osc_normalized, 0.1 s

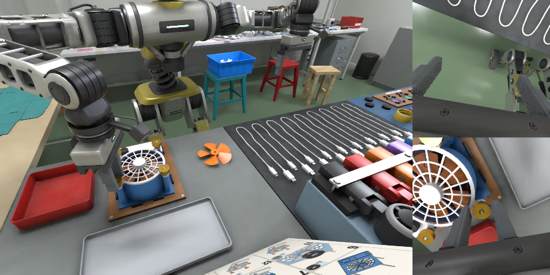R 444 -294 896, 0 0 -100, 91 -41 0, 31. L 266 381 972, 0 0 -100, 0 -100 0, 110. Base. Camera 789 -259 1223, -70 38 -60, 47 88 0

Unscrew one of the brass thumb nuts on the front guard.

[0.000, 0.000, 0.000, 0.000, 0.000, 0.039, 0.43, 0.000, 0.000, 0.000, 0.000, 0.000, 0.000, -1.00, 0.000, 0.000, 0.000]
